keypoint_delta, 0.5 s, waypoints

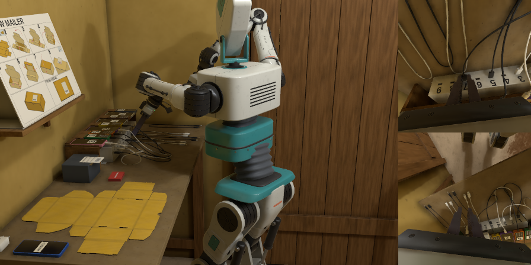R -36 508 1976, -30 92 26, -66 0 -75, 18. L -322 655 2056, -55 83 7, -13 0 -99, 15. Base. Camera 703, 0 31 95, 100 2 0

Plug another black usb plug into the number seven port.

R499500500501501500501501500 L482501499494495516490494487 B500500500
